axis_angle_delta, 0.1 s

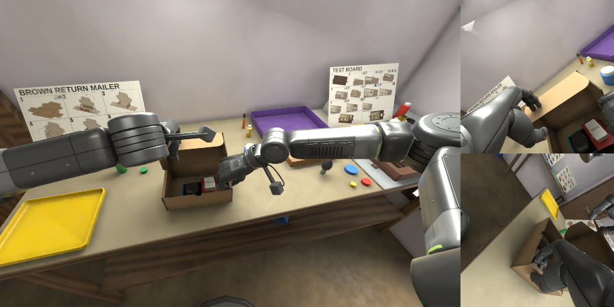R 457 -108 66, 29 -2 -96, 5 100 0, 4, tips 15 37 124, 25 56 125, 7 56 124, -10 43 56, -22 42 51. L 498 38 213, 27 -2 -96, -96 5 -27, 41, tips 15 -20 124, 24 -76 125, 5 -76 124, -9 -40 65, -22 -39 59. Base. Camera 115 -21 540, 70 -18 -69, -23 -97 2

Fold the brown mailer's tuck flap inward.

right position: 0.0 0.0 -0.1; rotation: -0.45 0.52 0.73 0.1; gripper: 0.0; thumb: 0.4 3.1 -1.5; index: -0.3 -1.4 -0.6; middle: -0.2 -1.4 -0.8; ring: 0.0 0.0 0.0; little: 0.0 0.0 0.0
left position: 0.2 0.0 1.5; rotation: 0.08 1.00 0.00 6.6; gripper: 4.6; thumb: 0.0 0.4 0.0; index: 0.0 -0.5 0.0; middle: 0.0 0.0 0.1; ring: 0.0 0.0 0.1; little: 0.1 0.0 0.1
base: 0.0 0.0 0.0
